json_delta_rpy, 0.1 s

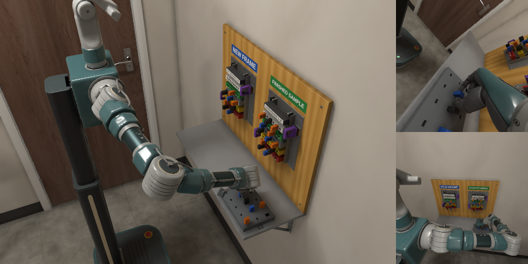R 458 -358 947, 26 2 -97, -5 100 0, 9, tips 15 29 124, 15 64 126, 6 44 74, -10 40 66, -22 39 60. Base. Camera 10 -1183 1974, 26 74 -62, 94 -35 -3

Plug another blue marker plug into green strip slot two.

{"arm": {"grip": 0.08, "thumb": {"thumb_x": -0.1, "thumb_y": 1.9, "thumb_z": 0.0}, "index": {"index_x": -0.3, "index_y": -2.1, "index_z": 0.1}}}
